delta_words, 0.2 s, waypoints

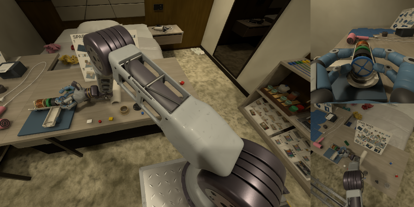R -528 479 424, -98 7 -18, -18 0 98, 38, tips 19 -27 131, 18 27 131, -18 31 132, -18 -31 132. Base. Camera 559, 0 78 63, 100 0 0

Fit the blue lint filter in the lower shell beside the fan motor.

R down 4t500500500i500500500m500468482r500532482 B500500500
